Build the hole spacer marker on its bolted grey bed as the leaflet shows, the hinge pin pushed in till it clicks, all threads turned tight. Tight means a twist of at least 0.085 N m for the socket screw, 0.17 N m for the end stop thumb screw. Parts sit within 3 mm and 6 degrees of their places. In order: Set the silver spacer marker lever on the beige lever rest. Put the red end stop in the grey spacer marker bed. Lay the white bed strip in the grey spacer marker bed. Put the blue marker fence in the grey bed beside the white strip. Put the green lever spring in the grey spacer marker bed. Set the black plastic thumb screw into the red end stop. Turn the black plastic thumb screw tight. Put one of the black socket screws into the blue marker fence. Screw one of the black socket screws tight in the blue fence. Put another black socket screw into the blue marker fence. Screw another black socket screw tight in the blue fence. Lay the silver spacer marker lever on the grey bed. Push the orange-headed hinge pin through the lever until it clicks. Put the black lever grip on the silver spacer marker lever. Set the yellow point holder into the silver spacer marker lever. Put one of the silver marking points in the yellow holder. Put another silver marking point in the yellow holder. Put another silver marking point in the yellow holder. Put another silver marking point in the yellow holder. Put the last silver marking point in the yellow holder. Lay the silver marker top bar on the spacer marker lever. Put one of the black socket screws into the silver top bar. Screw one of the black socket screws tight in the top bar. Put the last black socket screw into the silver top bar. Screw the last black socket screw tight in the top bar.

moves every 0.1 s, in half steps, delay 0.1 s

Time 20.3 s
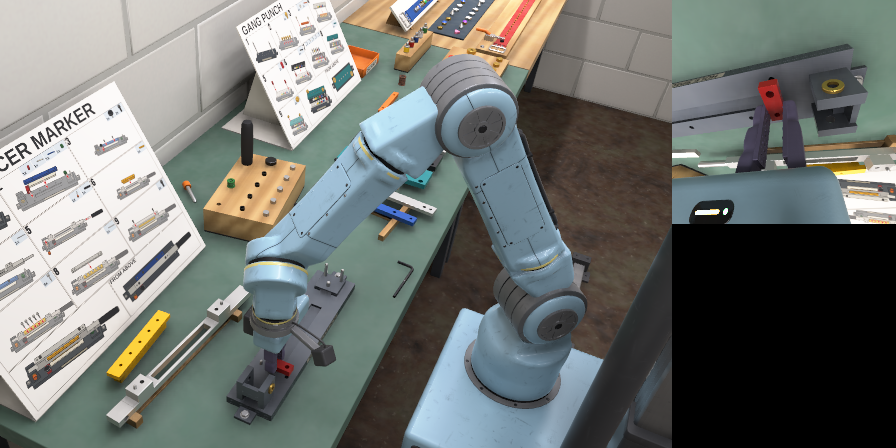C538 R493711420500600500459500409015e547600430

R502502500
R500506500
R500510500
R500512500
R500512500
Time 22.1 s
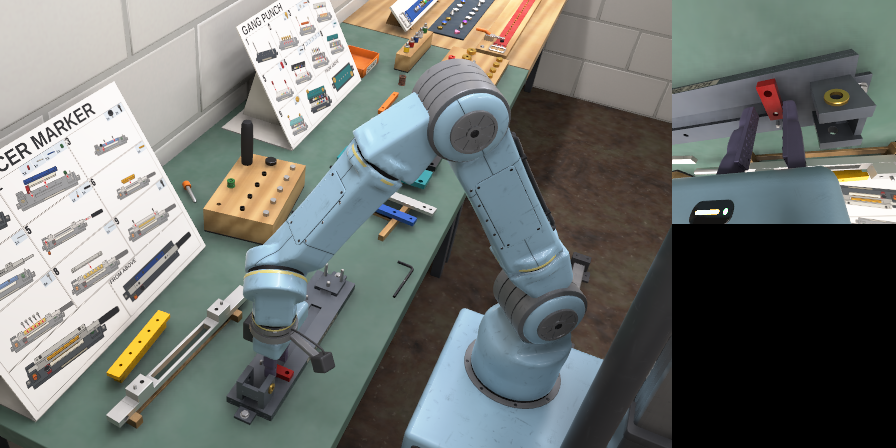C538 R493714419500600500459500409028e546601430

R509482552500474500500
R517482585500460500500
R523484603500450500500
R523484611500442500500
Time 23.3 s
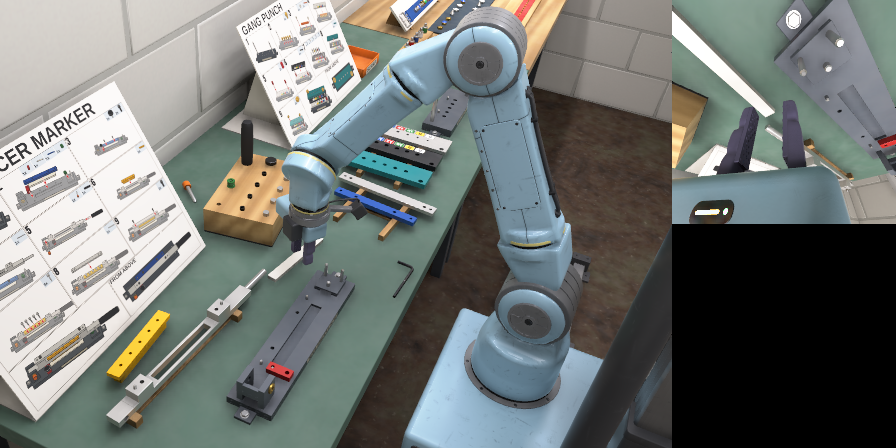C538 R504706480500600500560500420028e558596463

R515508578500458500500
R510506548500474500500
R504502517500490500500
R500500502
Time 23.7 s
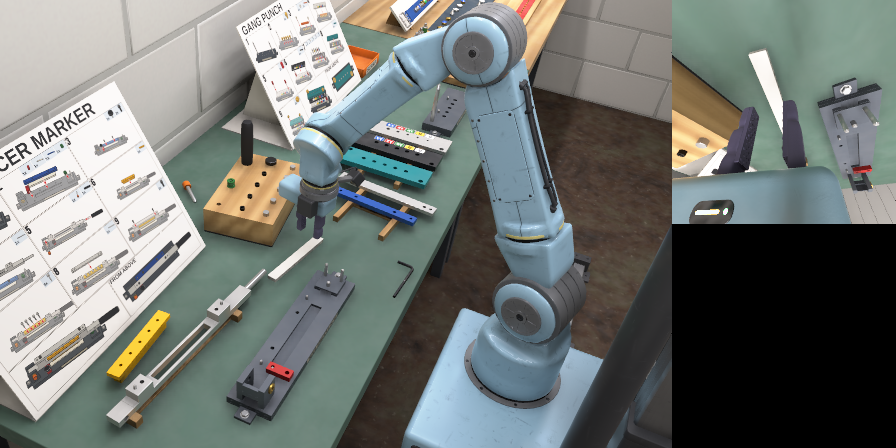C538 R508707497500600500582500442028e560598473

hold
hold
R486510484
R473522468
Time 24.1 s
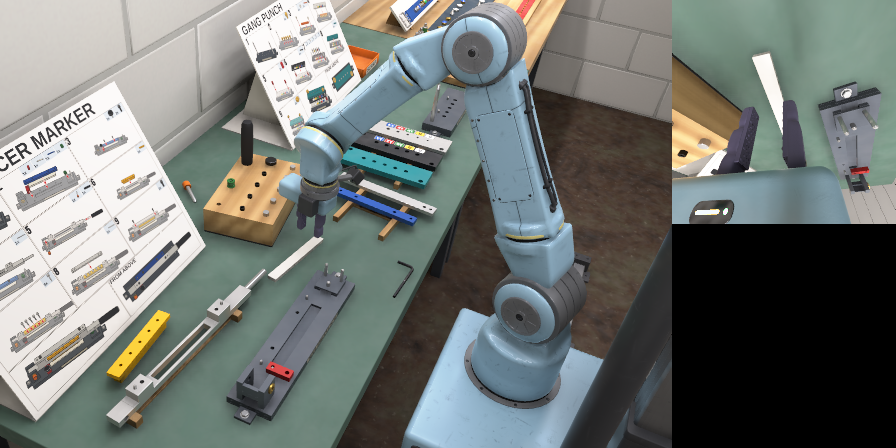C538 R508708497500600500582500443028e560598473

R471534468
R479538476
R487536486
R495526495
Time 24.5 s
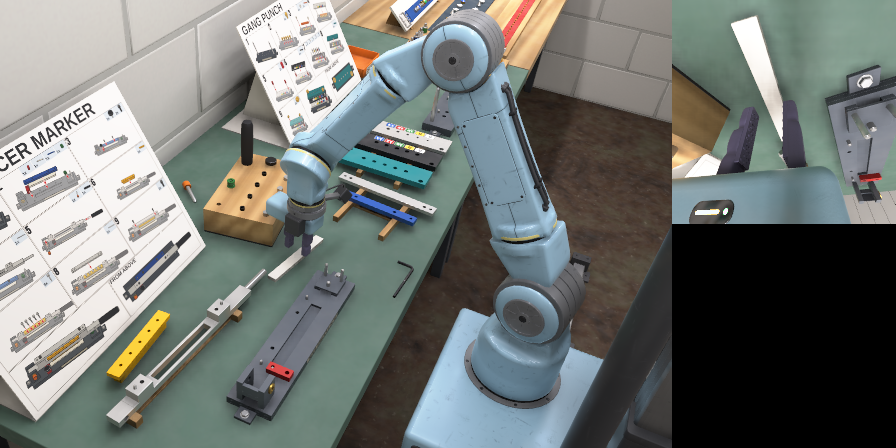C538 R502715491500600500582500443028e553601473

R498514501
R498508501e491502496
hold
R500500500
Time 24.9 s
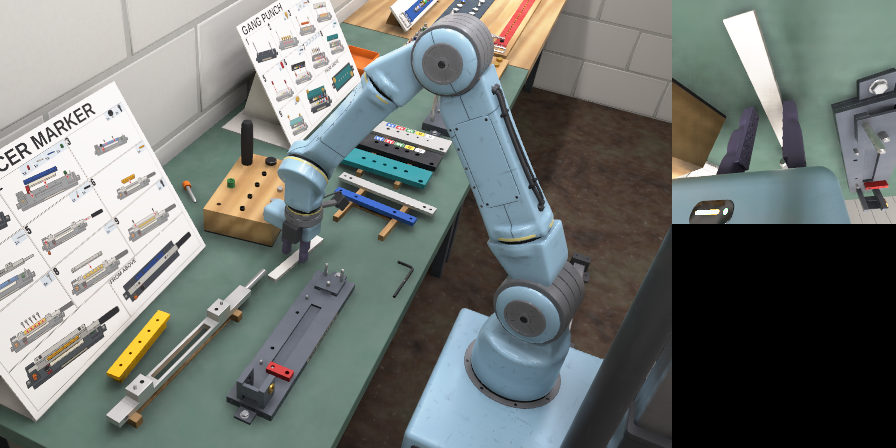C538 R501718491500600500582500443028e550603474

hold
hold
R500500500502500500472
hold
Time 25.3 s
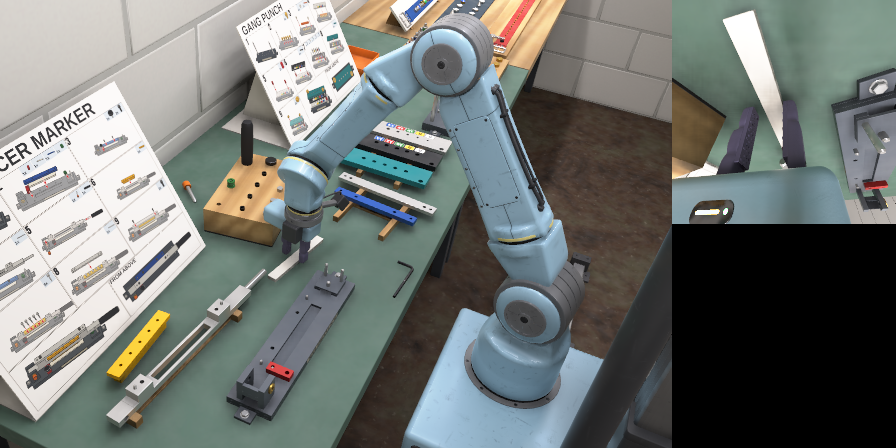C538 R501718491500600500582500443028e550603474

hold
hold
hold
hold
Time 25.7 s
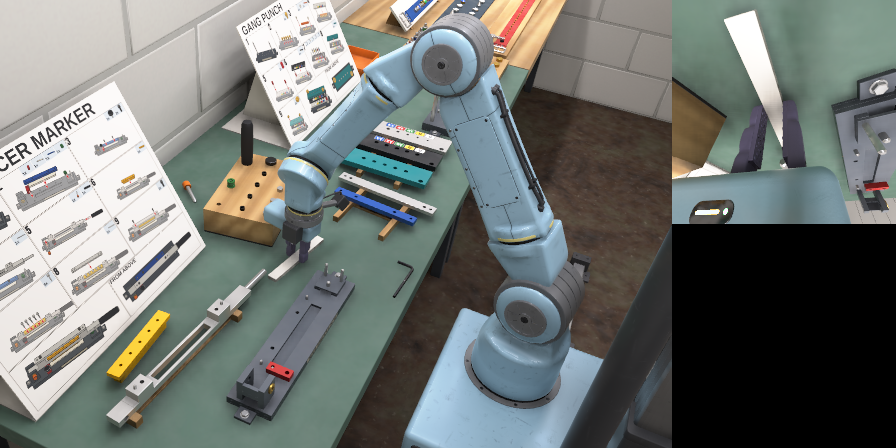C538 R502718491499600501582501443018e550603473

hold
hold
R500490500
R500476500
R500452498500496500500
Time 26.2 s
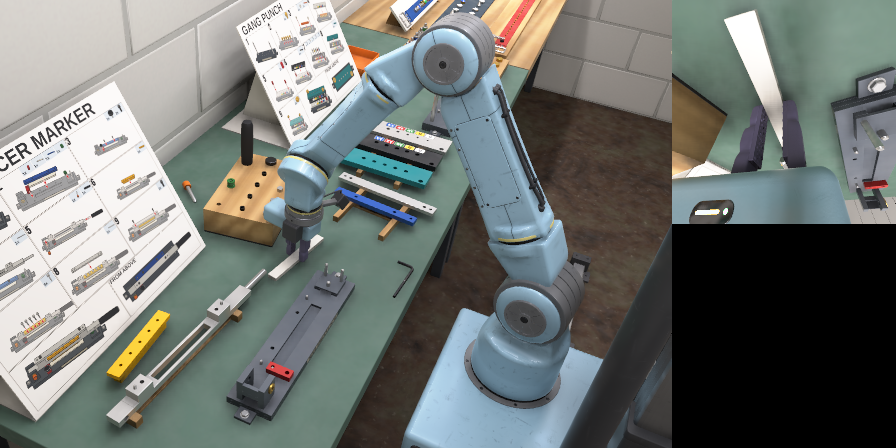C538 R501716491499600501582501443018e550603473

R500430494500494500500
R501412480500494500500
R501406463498492500500
R502430436498490500500
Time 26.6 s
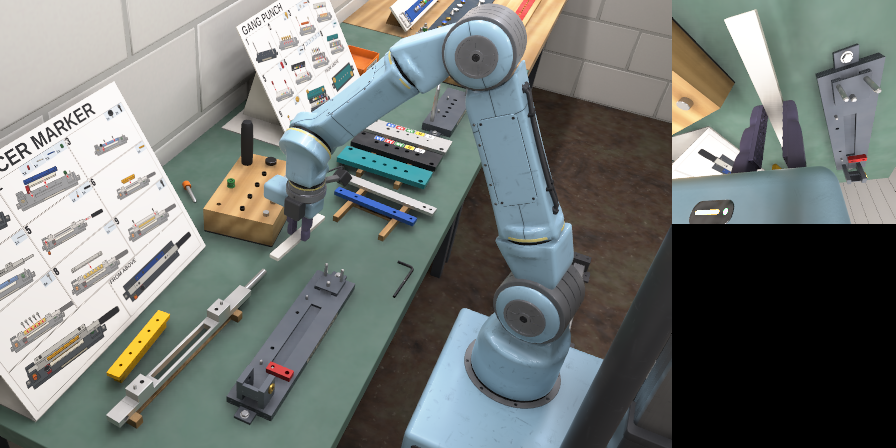C538 R502698487499600501585501447018e562595465

R502460412500490500500
R503498400500492498500
R504526398500492498500
R501548401500490500500
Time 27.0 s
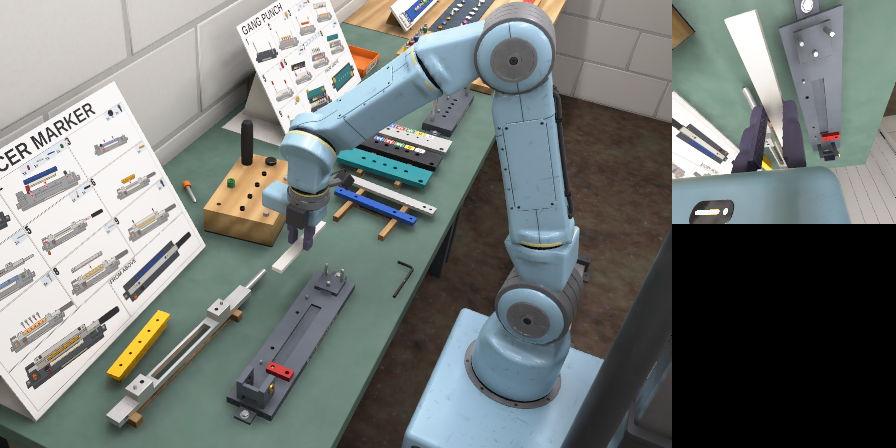C538 R503694469500600501588501452018e566592458

R501556407500490502500
R502560412498492500500
R502556422
R501546438500498500500
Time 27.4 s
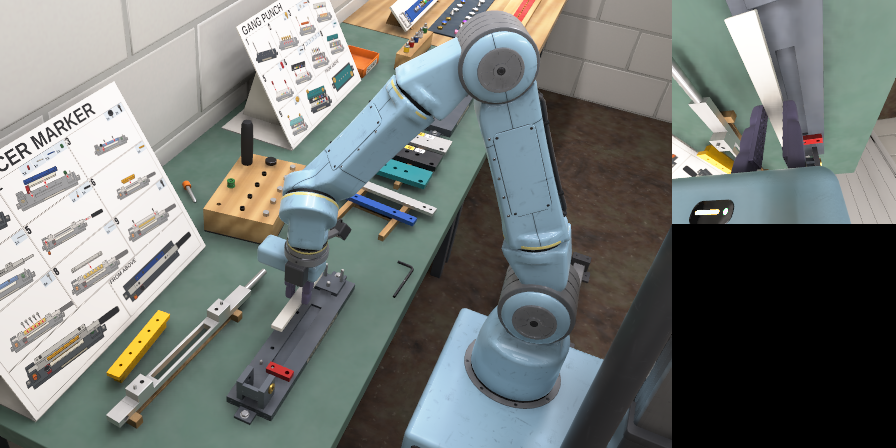C538 R503706449500600500591500458018e559594454

R503532455
R502516478
hold
hold
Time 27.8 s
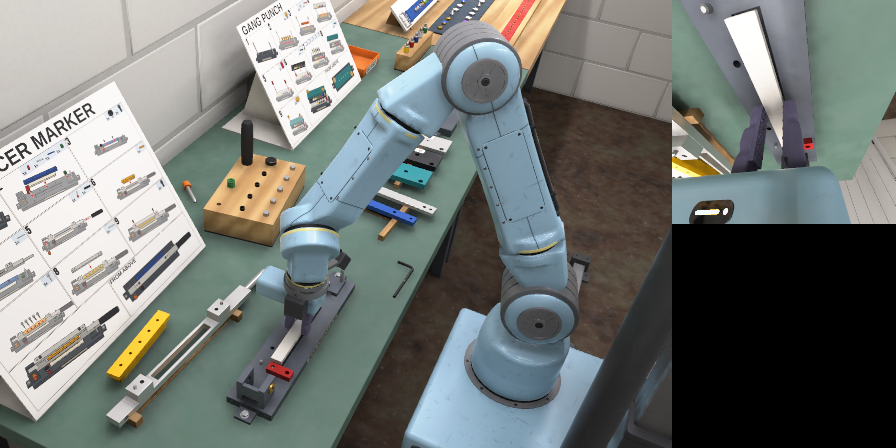C538 R504712441500600500591500459018e553596450

hold
R501502502510500509500
R501506504519500515500
R500504500515500512500
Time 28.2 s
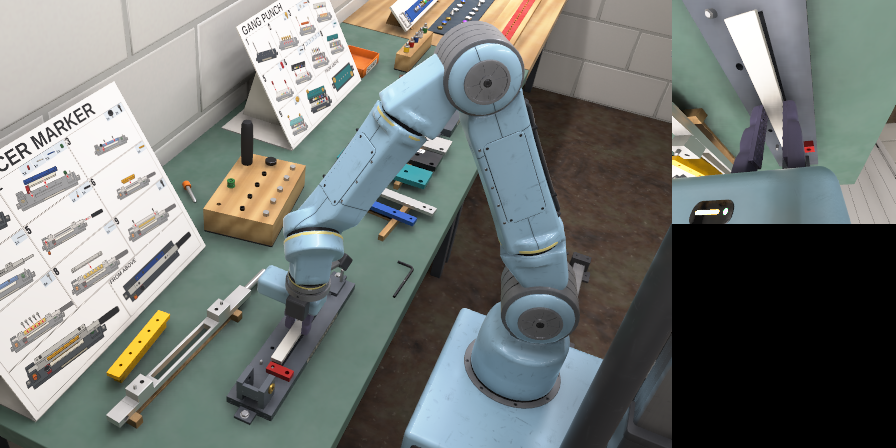C538 R504713441496600505591506459018e553596449

R500504500
R500504500500500500500
R500504498497500495500
R499502496496500493500
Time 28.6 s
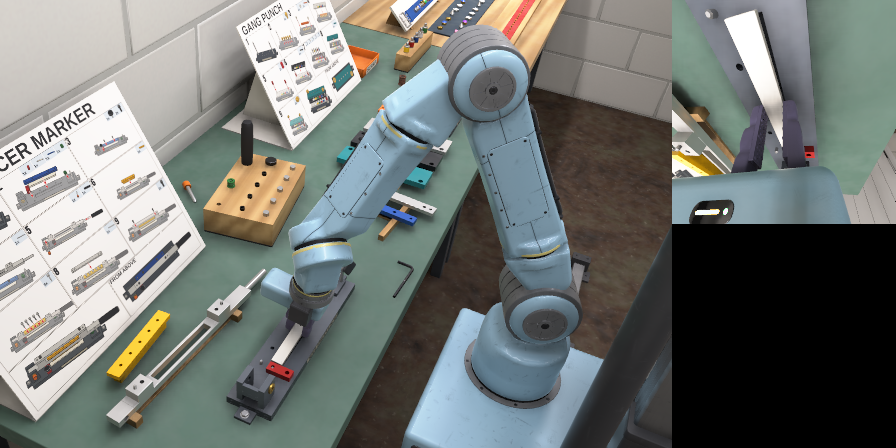C538 R504714441493599509590510459018e554596445

R498502493496500491500
R499504498492500492500
R498506500487500495500
R498504500490500498500
